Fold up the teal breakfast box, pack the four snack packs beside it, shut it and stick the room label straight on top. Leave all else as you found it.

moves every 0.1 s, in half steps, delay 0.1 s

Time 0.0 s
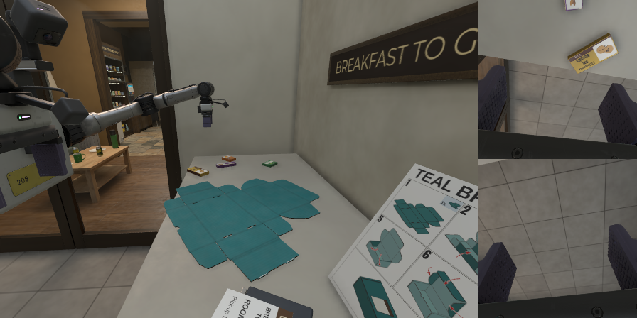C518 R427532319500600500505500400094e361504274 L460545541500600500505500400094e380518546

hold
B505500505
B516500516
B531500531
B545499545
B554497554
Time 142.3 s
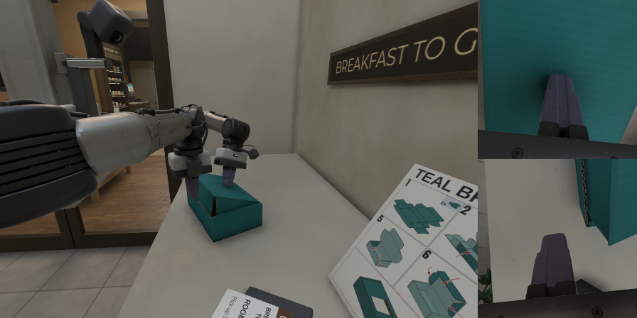C518 R470565379500600501589500547000e449517300 L490575413483591461417466456000e448530496

L494520499507498489500
L494520499513500478500
L496518498515500474500
L496518498515500474500
L496516498513500478500
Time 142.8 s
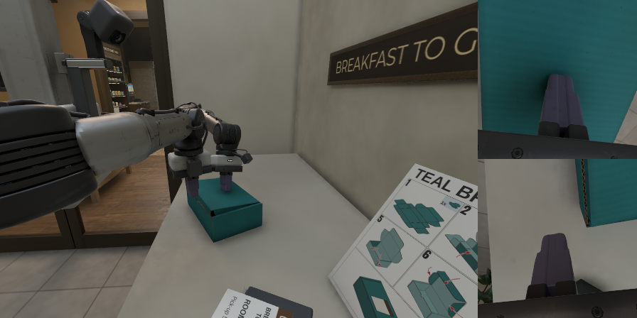C518 R470565379500600501589500547000e449517300 L489579413499595469413484453000e448527497

L496514500510500483500
L498512500505500489500
L498512500
L498508500
L498502500e500492496
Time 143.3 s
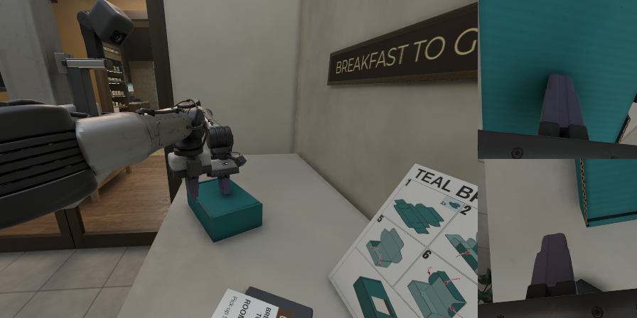C518 R470565379500600501589500547000e449517300 L489582413510596475412497453000e448523496

L498474500
L498444500
L500452500
hold
L500500500
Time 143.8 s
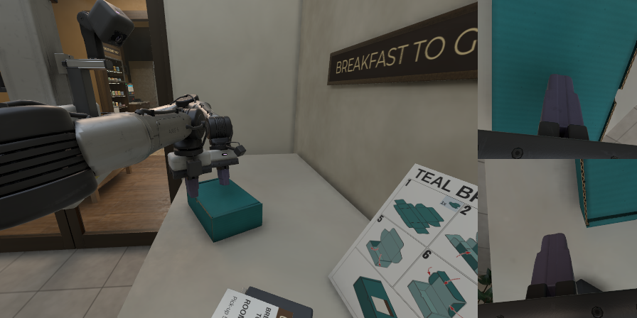C518 R470565379500600501589499547000e449517300 L488574413509596475412496453000e447519496

hold
hold
hold
L502500502
hold
hold
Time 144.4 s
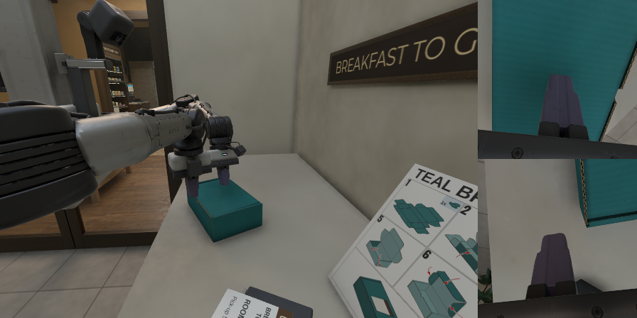C518 R470565379500600501589500547000e449517300 L489574413509596475412496453000e447519496

hold
L500494502502486502500
L502490504502472504500
L502488502503466506500
L502488502503466506500
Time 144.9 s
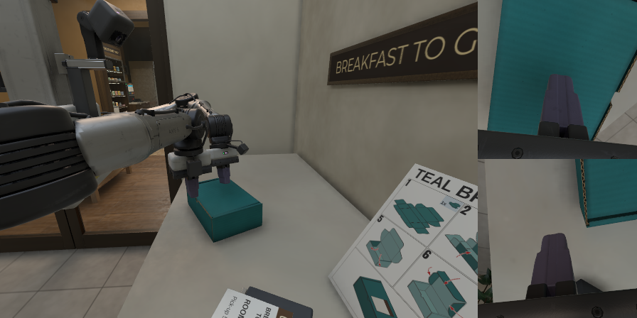C518 R470565379500600501589500547000e449517300 L489572413510597478419495441000e447517496

L502486504503466506500e497476488
L502488504503466506500e497476488
L502486502503466506500e497480488
L500488502503466506500e497482488
L500488504503466506500
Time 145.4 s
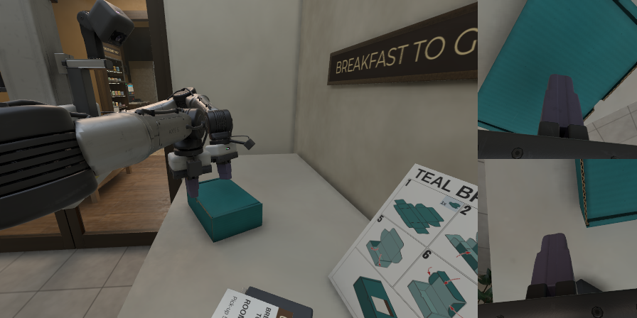C518 R470566379500600501589500547000e449517300 L489569414511598484443493418000e446512493

L502488504503466506500
L502488504503466506500
L502486504503466506500
L500488502503466508500
L500488502503466508500
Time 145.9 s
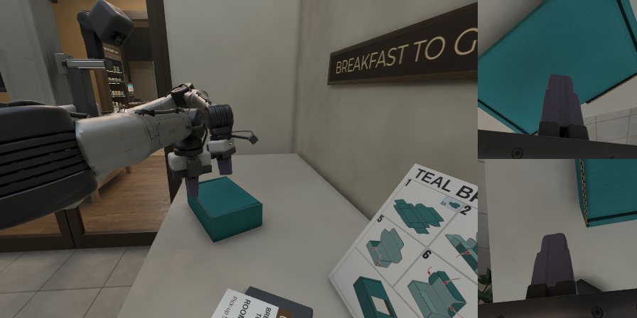C518 R470565379500600501589500547000e449517300 L490565415510599490472493404000e445508490

L502488504503466506500e496482486
L502488504503466506500e494480487
L502488502503466506500
L500488502503466506500
L500486502503466506500
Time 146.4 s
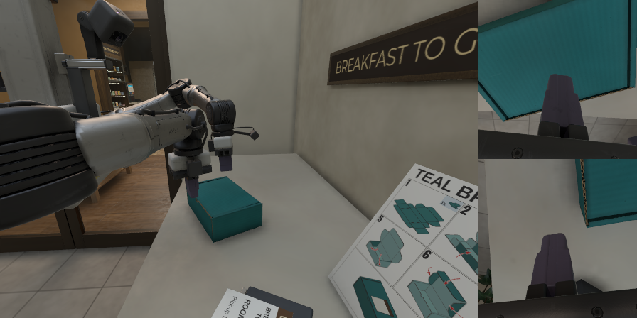C518 R470566379500600501589500547000e449517300 L490562416507600495505495400000e444504486

L500486504503466506500
L500488504503466506500
L500488502503468506500
L502488502503468506500
L502488502503468506500e495486489
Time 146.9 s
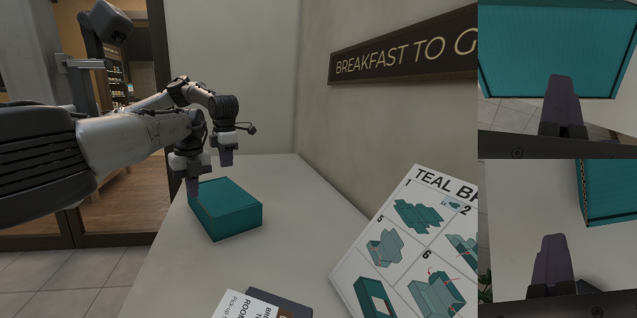C518 R470565379500600501589500547000e449517300 L490559416502600499536498407000e443502484

L500492502502480502500
L500498500500494500500
hold
hold
B499500499
B491502490
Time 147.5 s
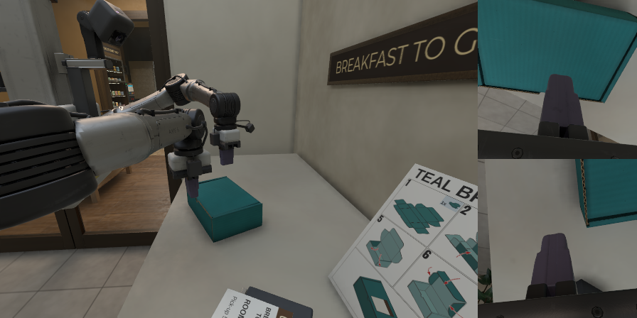C518 R470565379500600501589500547000e449517300 L491557417500600500548500412000e443500482

B476504475
B463505462
B460504459
L491504498 B469502468
B485501485
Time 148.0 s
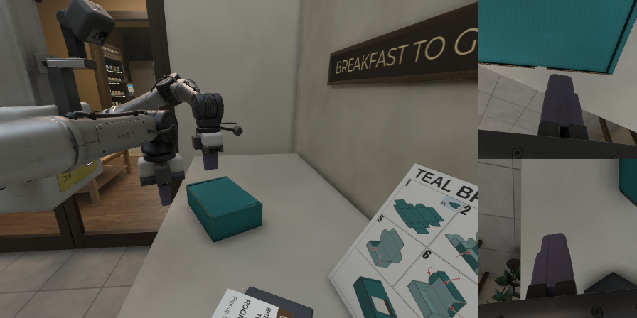C518 R451566367500600500593500538000e424517291 L476558403500600500538500408000e435500473

hold
hold
hold
hold
hold
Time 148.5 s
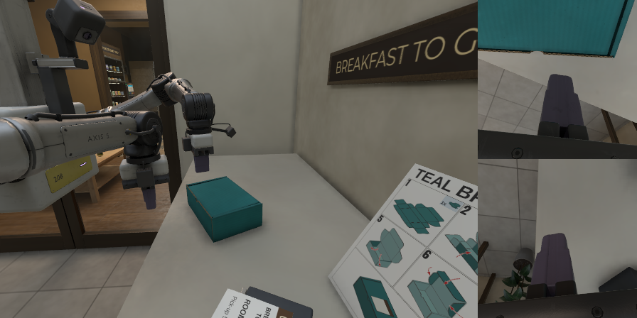C518 R448565365500600501594499535000e417517289 L473557400501600500536500407000e433500471

hold
hold
hold
hold
R513492495501506487530 L504500517500510500500
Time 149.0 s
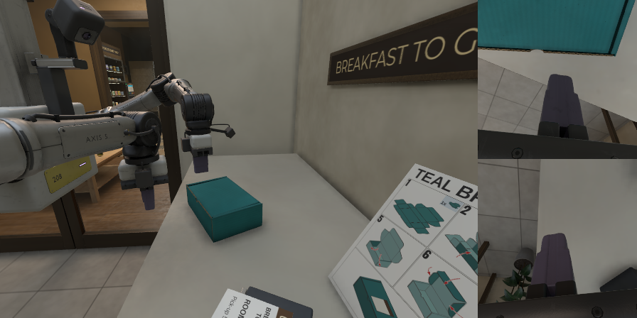C518 R447565365500600501594500535000e417517289 L473557400500600500536500407000e433500470

R530482488501512473500 L511500536500518500500
R535480485502516468500 L513500544500520500500
R537482483502516468500 L513502542500522500500
R537486483502516468500 L513502542500522500500
R537490484502516468500 L513500542500522500500
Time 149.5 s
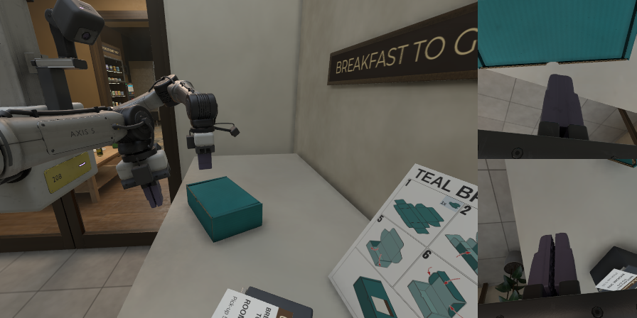C518 R454562361522598501594479525007e413517286 L475558408500600500522500402000e434501478

R537494484502516468500 L511500543500520502500e498500532
R537496484502514468500 L511500543500520502500
R537496484502514468500 L512500540500520500500
R539498482502516468500 L512500540500522500500
R539498482502516468500 L512500540502522500500
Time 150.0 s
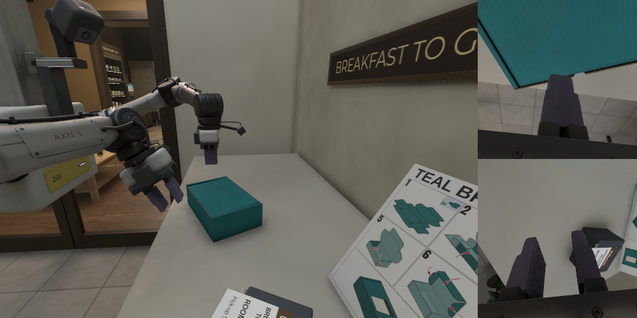C518 R465560357549587498587451511030e410519283 L478558419500600499502499400000e433502487

R537498483502516468500e494506493 L510502539502520500500
R535498483502516467500 L506500523500512500500
R532500482502514467500 L502500508
R528502481502514468500
R526504479502516468500 L500500500
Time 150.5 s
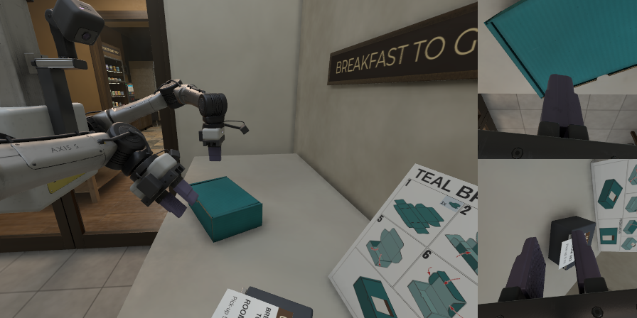C518 R475559352572568490569427498030e409522282 L480558427500600500488500401000e433504493

R525506475500516469500
R520514466500516469500
R510532448497516470500
R497548431493516471500
R490558420491516471500e463540474
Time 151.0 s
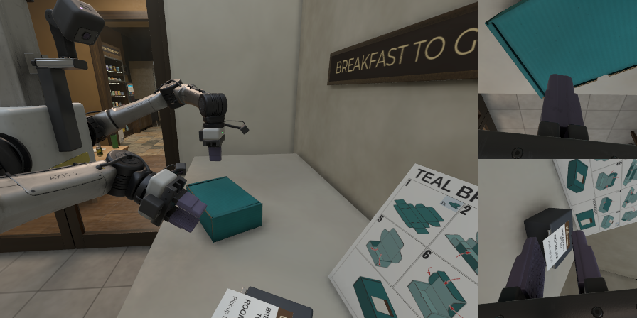C518 R480563343587545479544411490030e408529279 L480558427500600500488500401000e433504493

R488562420491516473500
R497562420491516473500
R506560424492514475500
R507536453494508483500
R502512485499504494500
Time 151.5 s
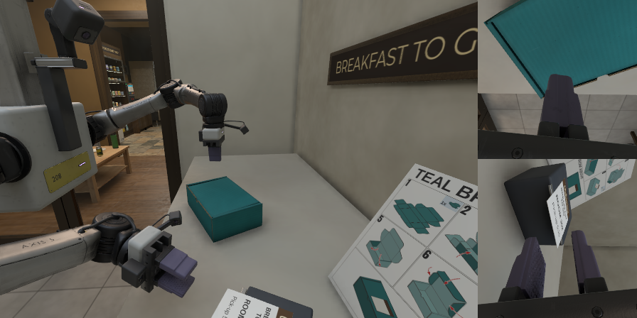C518 R479580322591520463519402493030e399540274 L480558427500600500488500401000e433504493

hold
hold
hold
hold
R502498500
R502498500
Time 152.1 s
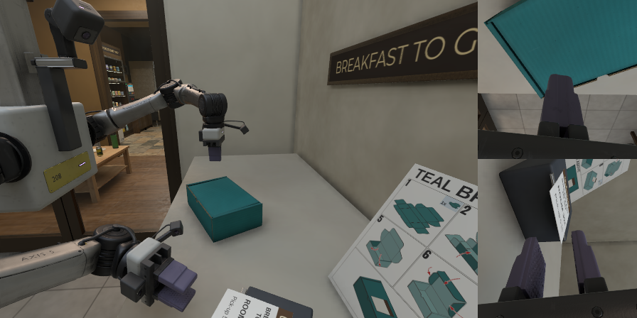C518 R479581320590518461516402493030e399541274 L480558427500600500488500401000e433504493

hold
hold
R518506491495500487500
R537512484490500476500
R545514483490500478500
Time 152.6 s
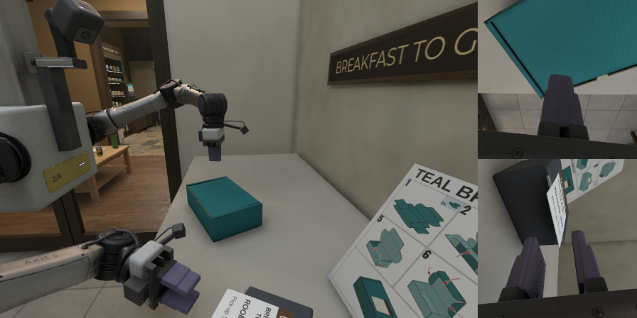C518 R482582318591511461510401496030e400542274 L480558427500600500488500401000e433504493

R547508482492500485500e524502513
R548504478496500493500
R544500479
R526500487
R510500498
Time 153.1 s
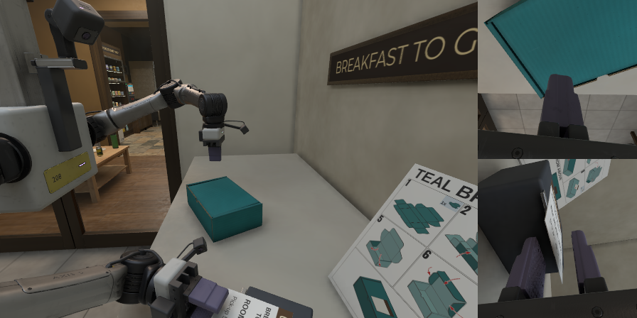C518 R495583313592500461500400500030e405543277 L480558427500600500488500401000e433504493

hold
hold
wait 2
R500500500500500500470
hold
hold
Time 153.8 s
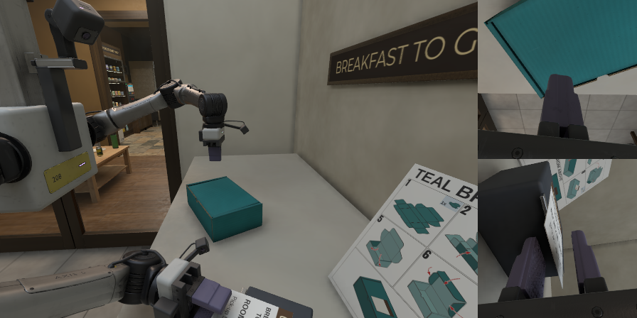C518 R495583313592500461500400500030e406543278 L480558427500600500488500401000e433504493

hold
hold
hold
hold
hold
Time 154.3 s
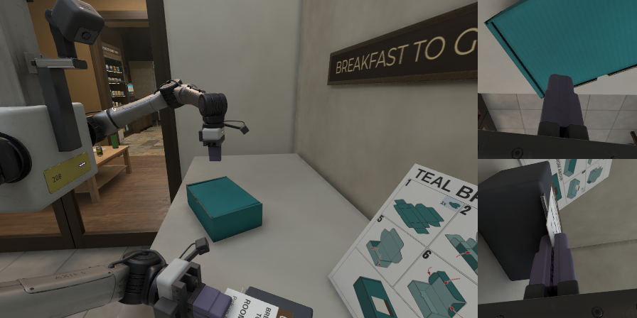C518 R495583313592500461500400500000e406543278 L480558427500600500488500401000e433504493

R496494501
R491482504
R482464511
R477446516
R476440529500498500500
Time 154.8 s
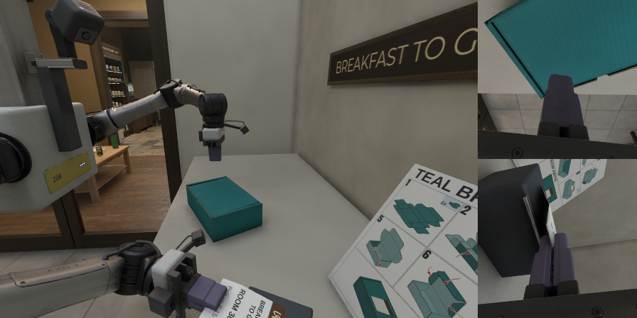C518 R492578315592500461500400500000e404542277 L480558427500600500488500401000e433504493

R481446546500494500500e502480500
R484460568500486502500e514482505
R487478590499474502500e520488514
R489494604499468504500e532492521
R490498608501468504500e540492527
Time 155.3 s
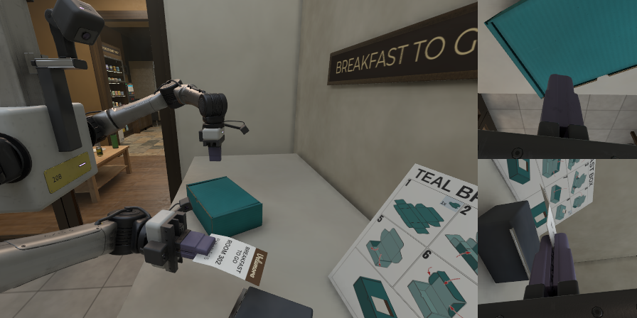C518 R488567332597502474502400501000e405538277 L480558427500600500488500401000e433504493

R491498612501468504500
R491500612499468504500
R490500610499468504500
R488500608499466504500e546490542
R488498608499466504500
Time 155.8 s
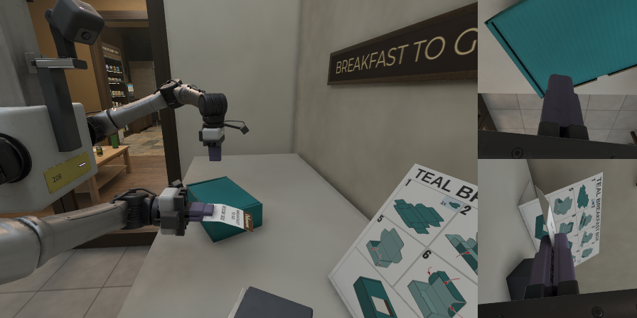C518 R485567363600506504506400502000e417537285 L480558427500600500488500401000e433504493

R488498610501468504500
R488502610501468506500e545498548
R486506609500466506500e545490555
R485510605499468504500e542494553
R483520605499468504500e541508556
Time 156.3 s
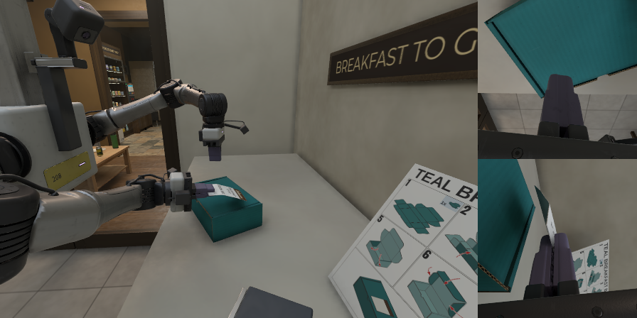C518 R482567393593511534510401504000e429535299 L480557427500600500488500401000e433504493

R485520582501474504500e530510546 L500502500
R491506539e514504521
Re502498501
hold
hold
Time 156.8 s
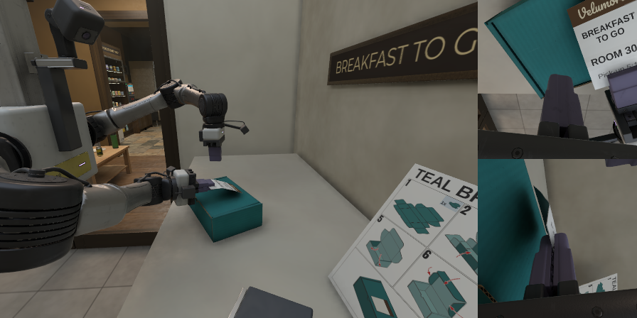C518 R479570406588512547511401505000e436536308 L480558427500600500488500401000e433504493

R500512500 L522526480
R502520500 L545552458
R503524495 L552564446
R500522494 L551564448e521550427
R500524498 L538572464e516548440
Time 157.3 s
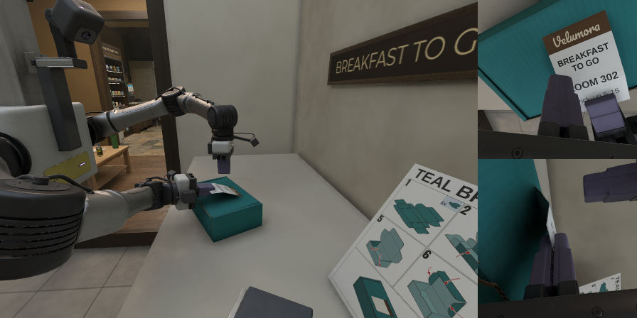C518 R480574406588512547511401505000e436539308 L489568418499600500488500401000e437511483

R500522500 L525576477e513548460
R500514500 L512560491
L505538497
L502518500
hold
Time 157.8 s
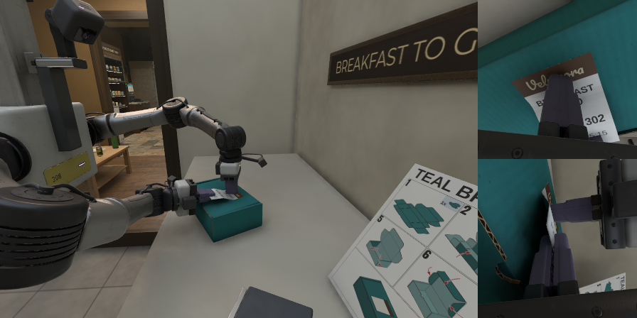C518 R480578405588512547511401506000e436542308 L494582414500600500488500401000e440522473

L500510500
hold
R498498500500500500516
hold
hold
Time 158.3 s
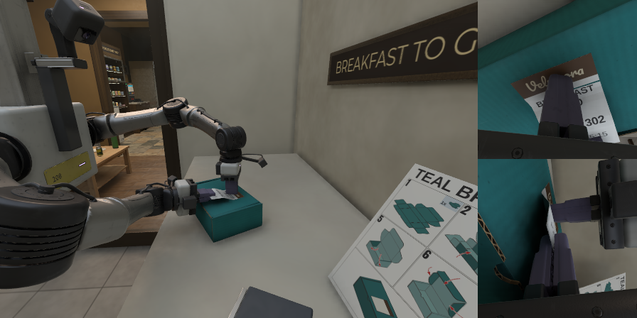C518 R480578405588513547511401506000e436542308 L494582414499600500488500401000e440522473

hold
hold
hold
R498502499
R478500487
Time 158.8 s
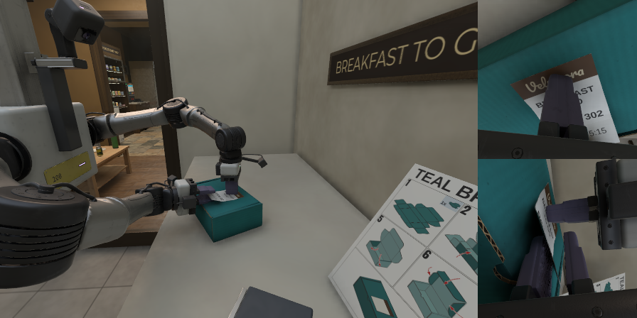C518 R479578406587512547511401506016e436541308 L494583414500600500488500401000e440522474

R461496475
R457494468499500502500
R468490465495500505500e477480467 L498504499
R496482460491500515500e474452463 L493492496e502504500
R524476455486500526500 L483480490e496482501
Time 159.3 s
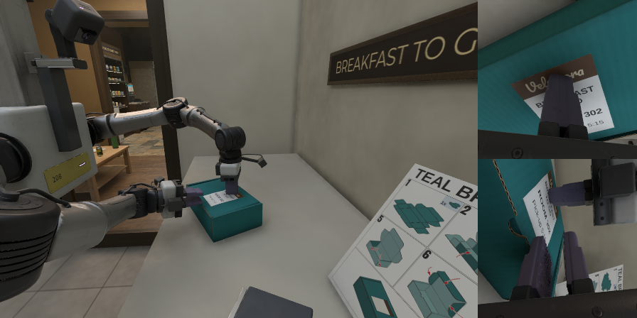C518 R471576398587517547514401508016e431540301 L494582414500600500488500401000e440522474

R537472451485500531500 L469482483
R539470451485500531500 L462496479
R537472451483500529500 L471516484
R537470451483500529500 L486526493
R539470449483500531500e471442491 L496520499
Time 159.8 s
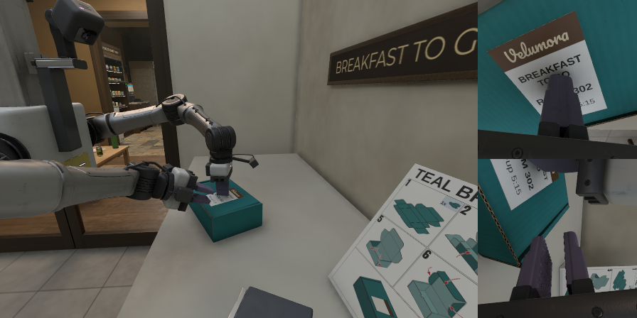C518 R481569385578546542540411522016e422520293 L487582410500600500488500401000e439519474

R539470449485500531500e473456490 L500504500
R537470450485500531500e481460499 L493492498
R532472455484500529500e488468503 L485478491
R518482475490500519500e494484501 L471482484
R506496492 L462498481
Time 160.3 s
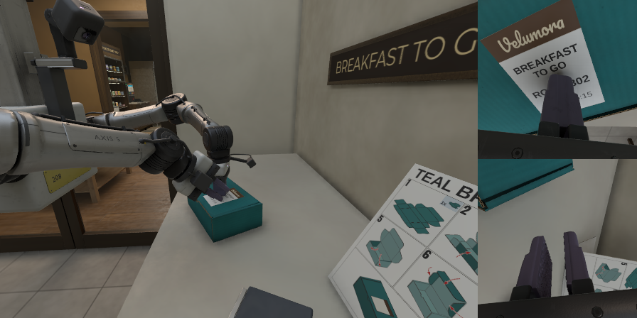C518 R491561372563570534561428533016e416508292 L484580408500600500488500401000e439518475

L469518485
L486526493
L498520499
hold
hold
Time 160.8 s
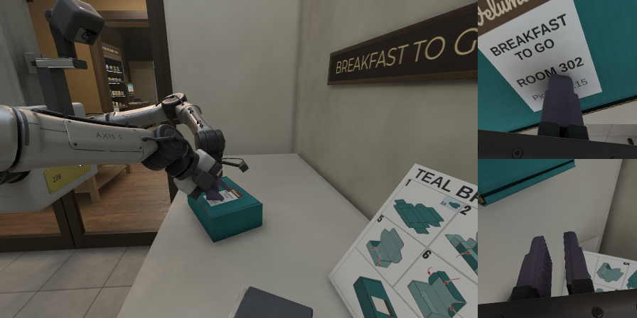C518 R491561372562571534562429534016e416507292 L479583406500600500488500401000e439518475

hold
R509490494500500500540e499508496 L500462500500500500540e494474500
R520480489500500500540e500514494 L497420505500500500540e487452507
R526476487500500500540 L486408526500500500540e484444533
R526476487500500500540 L470428555500500502540e481450563
R524476490500500500532 L457450577500500502540e476456584
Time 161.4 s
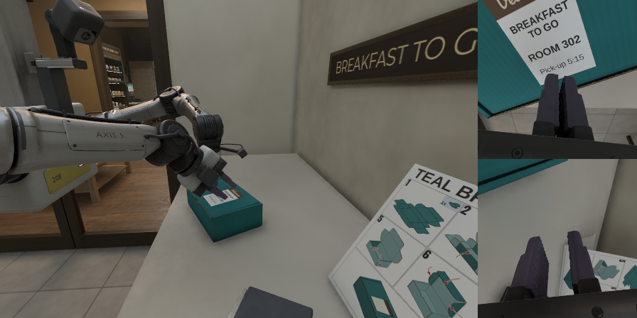C518 R494557370562571533563430534028e416509291 L478570408501600500488500401008e437510478

R520480491 L452470586500500502540e472466594
R513488493 L448478589500500500534e467474597
L448480589e462480596
L449480591e457482593
R500500500 L449480591e453484590
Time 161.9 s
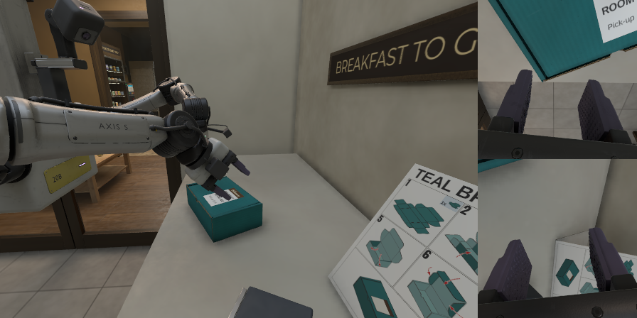C518 R499553367562571534563430534060e416508292 L465560430501600500488500401053e429501503

L448480589e448490589
L451482584e446494582
L470490553
L488496519500500502500
L500500500
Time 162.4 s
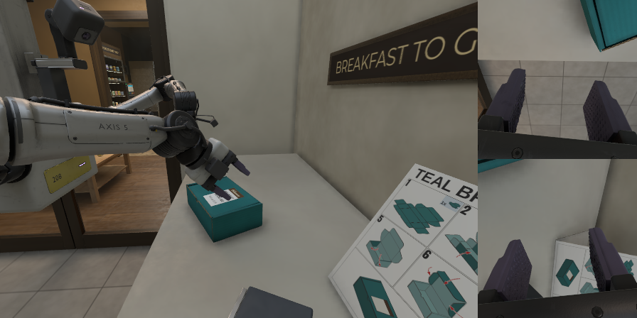C518 R498553368562571534563430534060e416508292 L453556452501600500488500401060e416498524

hold
hold
hold
R499502502
L498500500
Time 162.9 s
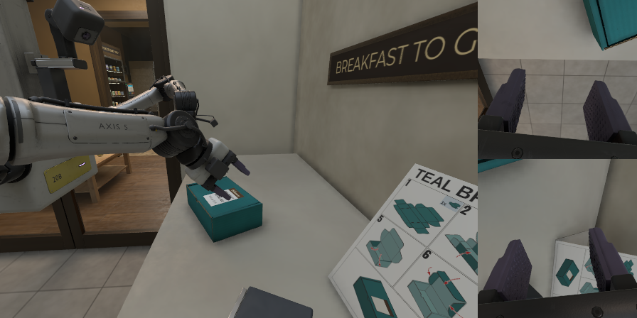C518 R499553367562571534563430534060e416508292 L453556452500600500488500401060e416498524

hold
hold
hold
hold
hold
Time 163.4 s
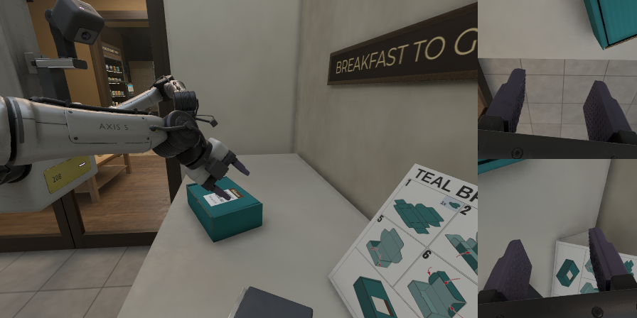C518 R498553368562571534562430534060e416508292 L453556452500600500488500401060e416498524

hold
hold
hold
hold
hold
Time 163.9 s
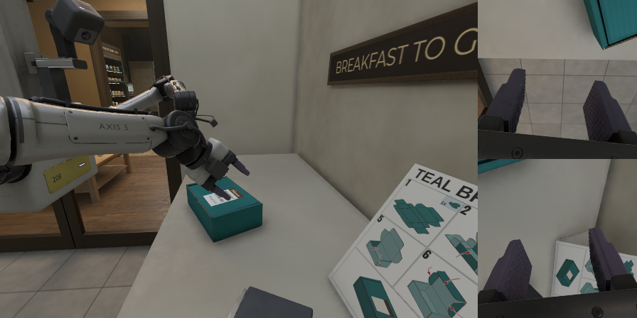C518 R498553368562571534563430534060e416508292 L453556452500600500488500401060e416498524

done
